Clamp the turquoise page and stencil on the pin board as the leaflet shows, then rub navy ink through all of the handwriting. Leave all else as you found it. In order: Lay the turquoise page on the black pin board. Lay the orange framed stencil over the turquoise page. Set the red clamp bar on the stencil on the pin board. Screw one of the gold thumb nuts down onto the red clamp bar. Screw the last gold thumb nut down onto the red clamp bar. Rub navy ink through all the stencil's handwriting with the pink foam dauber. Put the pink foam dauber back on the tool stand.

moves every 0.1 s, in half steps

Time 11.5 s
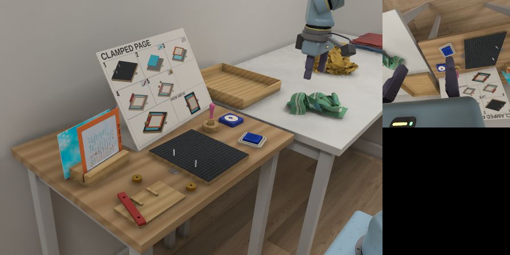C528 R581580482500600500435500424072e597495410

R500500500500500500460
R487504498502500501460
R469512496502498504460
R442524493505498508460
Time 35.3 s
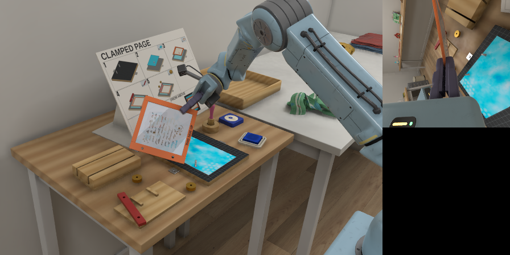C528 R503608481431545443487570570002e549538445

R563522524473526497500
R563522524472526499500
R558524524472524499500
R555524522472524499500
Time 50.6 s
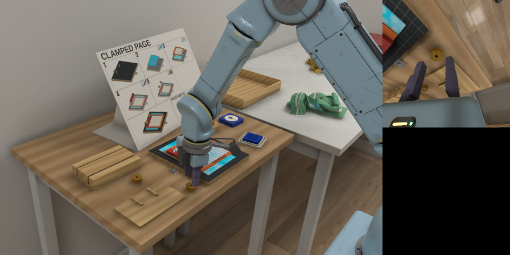C528 R511638443500600500542500409036e546519414

R502528501501488498500
R502532501500496500500
R501526503
R498516503
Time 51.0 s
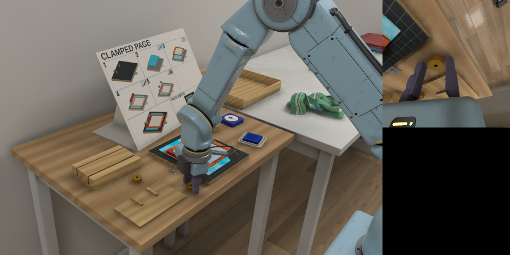C528 R511643444500600500545500411036e544522417

R497508505
R496502507
hold
hold
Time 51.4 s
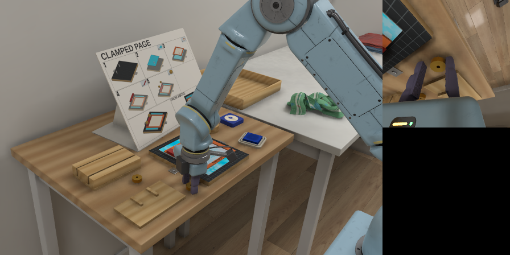C528 R511644445500600500545500411036e543523418

R500500500500500500464
hold
hold
hold
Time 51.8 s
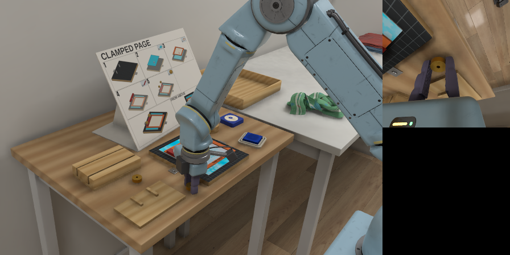C528 R511644445500600500545500411024e543523418

hold
hold
hold
hold
R502478508500480500500
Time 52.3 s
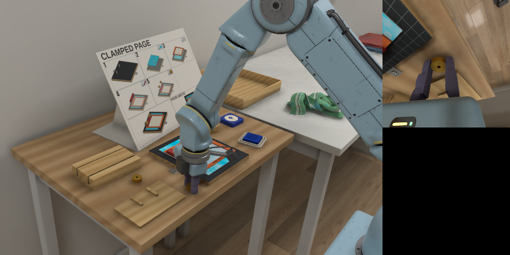C528 R511644445500600500547500412023e543523418

R505458522500454500500
R511452548500428500500
R515460572500406500500
R517466583499400502500e554498567
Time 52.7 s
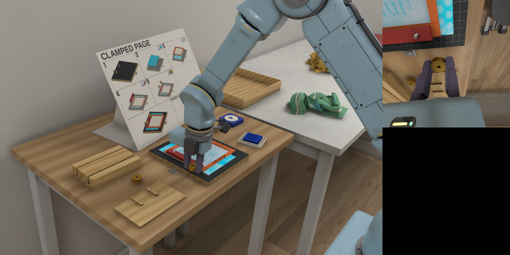C528 R513635454500600501583500445023e552519425

R515474579499402502500
R512484563500410500500
R510498540500424500500
R503508517500452500500
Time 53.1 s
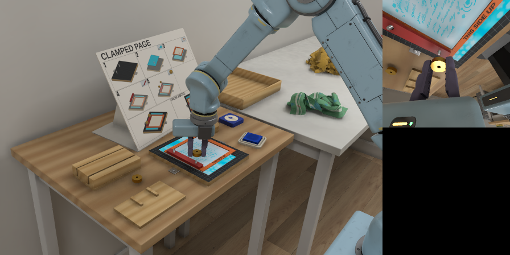C528 R516632468500600500599500513023e561521437

R501512506500480500500
R500510500500496500500
R500508500
hold
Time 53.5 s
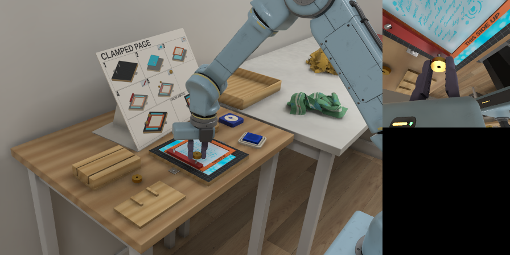C528 R516634468500600500599500517023e561522439

hold
hold
R500502500
R499504502500498500500
R499504502
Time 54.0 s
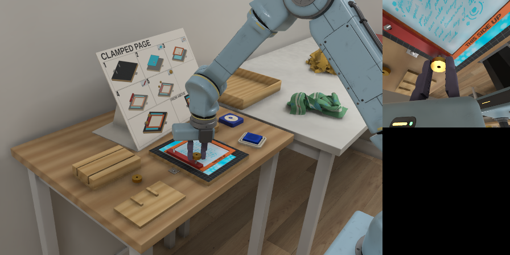C528 R515634468500600500598500518023e561522439

R499504502
R500506500
R500506500
R500506500
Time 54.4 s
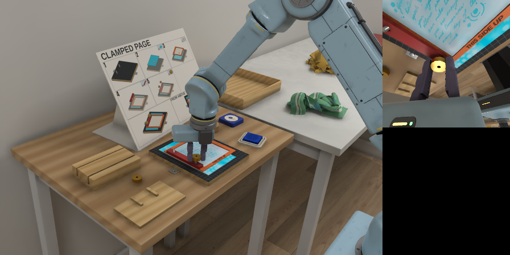C528 R515636469500600500598500518023e560523440

R500506500
R500506500
R498504499500508500500
R499502494500550500500
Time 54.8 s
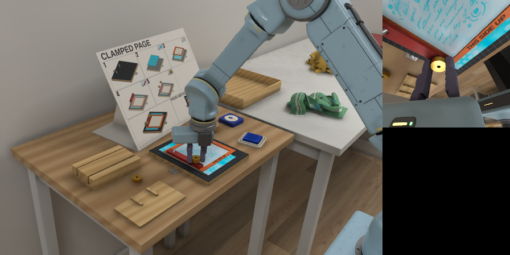C528 R515637468500600500599500511023e560524440

R499502490500594500500
R498502489500614500500
R495502490500616500500e462496456
R494502491500618500500e460500455
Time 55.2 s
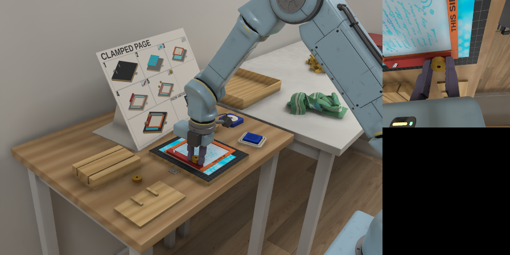C528 R515637466500600500574501433023e554523432

R493502493500618500500e464504457
R492502495498616499500e464506460
R491502496498618499500
R489502498500620500500
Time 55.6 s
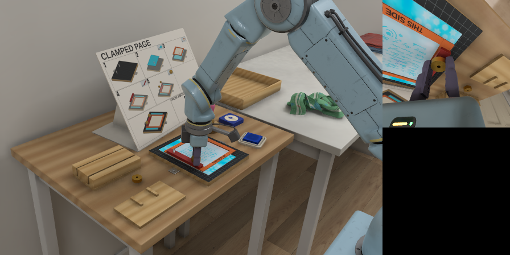C528 R512637465500600501495501400023e546524423

R490502501498618499500
R491502503497618501500
R492502505500616500500
R496502507498616499500e459526461
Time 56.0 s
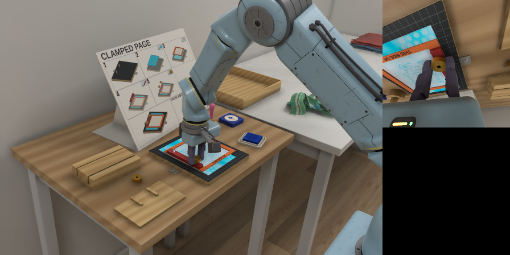C528 R510637466500600501419500441023e538527415

R497502508497616501500e459530464
R499502509497616501500
R501502510497616501500
R503502509498618499500
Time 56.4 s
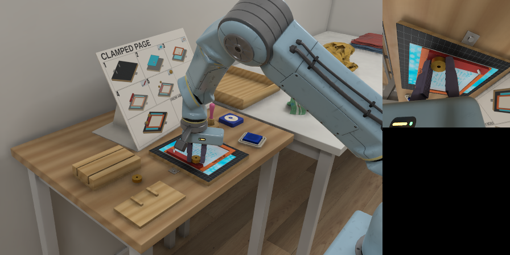C528 R510637469500600500403500525023e530534408

R505502508498618499500
R507502507499616502500
R508502505499618502500e466546468
R509502504497616501500
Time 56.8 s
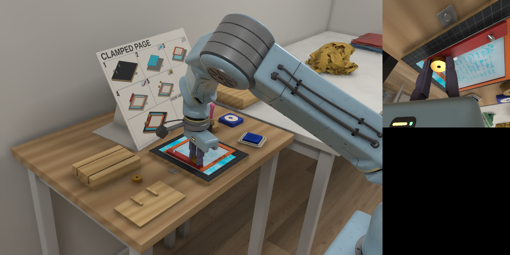C528 R511637471500600500457499590023e523542401

R512502500498618499500
R511502498500618500500
R509502497499616502500
R509502494499616502500e473554472
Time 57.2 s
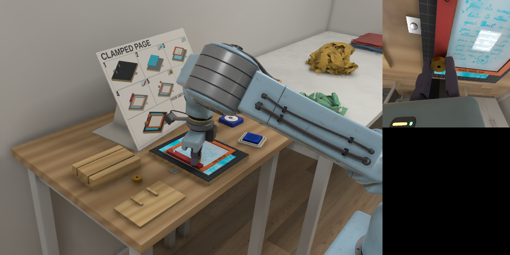C528 R514637471500600501533500595023e517552396

R508502491499618502500
R507502490497618501500
R505502489497616501500
R503502488500618500500
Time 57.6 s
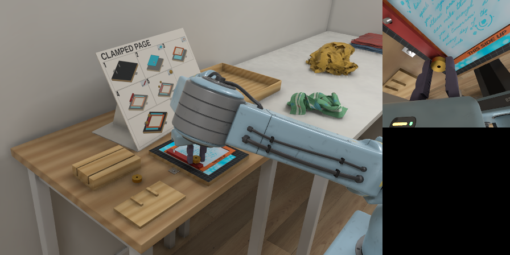C528 R515637469500600500594500534023e512564390

R500502488500608500500e484560477
R498502492500570500500
hold
R498502499499504502500
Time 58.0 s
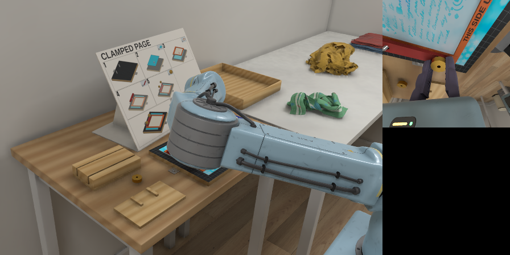C528 R515637468500600501598500483023e510572386

hold
R498502499500498500513
hold
hold
